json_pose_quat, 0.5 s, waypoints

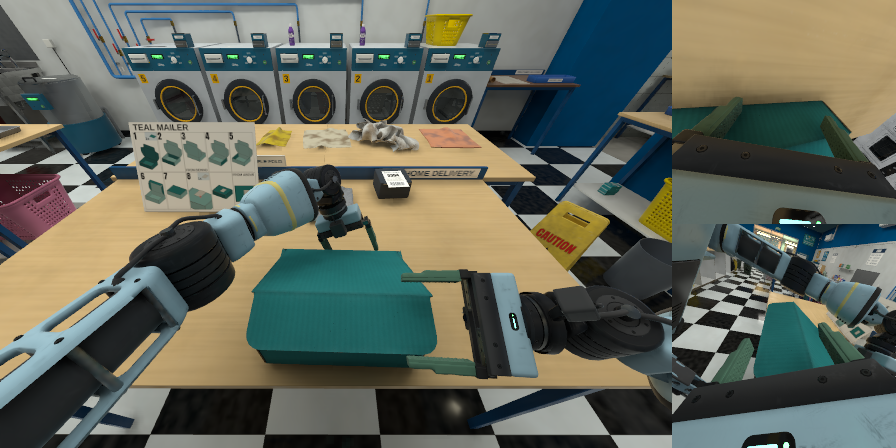R 327 -103 225, 9 99 -11, 88 -3 47, 91. L 590 -48 55, -24 -39 -89, -2 -91 41, 110. Base. Head 0 42. Camera 191 0 514, 74 0 -67, 0 -100 0
{"right": {"position": [0.327, -0.103, 0.225], "rotation": [0.316, -0.413, -0.622, -0.585], "gripper": 0.091}, "left": {"position": [0.590, -0.048, 0.055], "rotation": [0.206, 0.971, -0.035, -0.118], "gripper": 0.110}, "base": [0.000, 0.000, 0.000], "head": [-0.001, 0.734]}

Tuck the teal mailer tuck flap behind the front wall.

{"right": {"position": [0.320, -0.099, 0.234], "rotation": [0.262, -0.303, -0.646, -0.650]}}
